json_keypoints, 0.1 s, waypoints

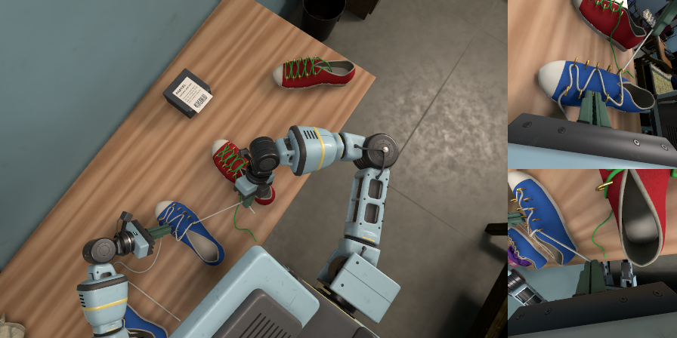R 412 -251 135, -14 55 -82, -30 -81 -49, 1. L 570 -36 72, -38 -65 -66, -90 10 43, 3. Base. Camera 350 -181 1175, 10 -16 -98, -80 -60 1
{"right": {"points": [429.5, -317.4, 233.5, 415.5, -242.7, 140.1, 409.2, -259.6, 129.8]}, "left": {"points": [616.3, 41.2, 151.6, 559.8, -35.2, 77.4, 580.6, -37.4, 67.5]}, "base": [0.0, 0.0, 0.000]}

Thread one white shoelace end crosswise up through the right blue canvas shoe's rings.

{"right": {"points": [421.5, -325.7, 236.5, 406.5, -254.6, 140.5, 401.3, -271.4, 131.0]}, "left": {"points": [616.0, 41.9, 152.5, 561.6, -34.6, 77.0, 579.7, -36.5, 68.6]}, "base": [-0.1, 0.1, 0.000]}
